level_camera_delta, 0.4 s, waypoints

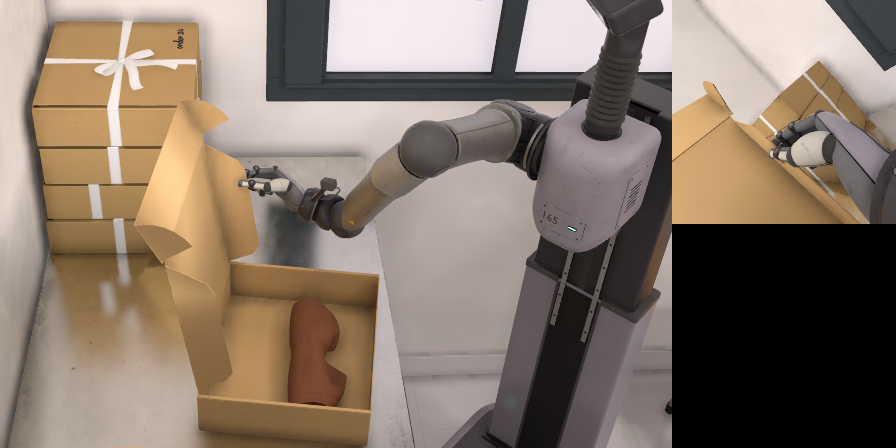R -112 1115 1475, -95 -15 -29, -29 -6 96, 0, tips 13 36 105, 20 47 105, 6 47 106, -8 35 48. Camera 1409, 3 63 77, 100 -5 0

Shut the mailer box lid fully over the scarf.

R556520495502500533501t501515494i499494498m499491496r500500500
